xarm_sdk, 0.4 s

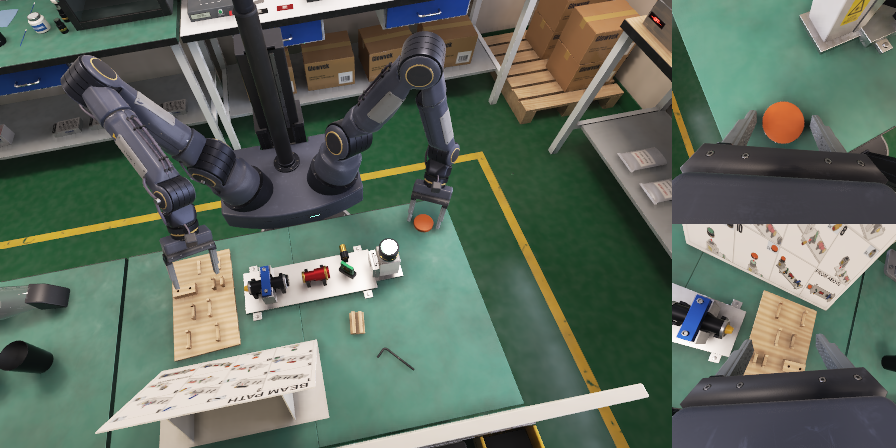R 392 -260 175, 54 -10 -84, 37 -87 34, 90. L 279 389 18, 49 -29 -82, -50 -86 0, 78. Base. Camera 820 74 1049, -50 4 -87, 18 98 -6
right.set_servo_cartesian([391.6, -259.7, 174.6, 158.0, -25.5, 32.7])
right.set_gripper_position(698)
left.set_servo_cartesian([279.4, 388.9, 17.6, 180.0, -34.8, -30.3])
left.set_gripper_position(602)
base.move(0.0, 0.0, 0.0)

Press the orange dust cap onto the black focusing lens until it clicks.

right.set_servo_cartesian([391.5, -259.7, 174.7, 158.0, -25.5, 32.7])
left.set_servo_cartesian([278.7, 389.0, 17.2, 180.0, -34.8, -30.3])
left.set_gripper_position(374)
base.move(0.0, 0.1, 0.0)
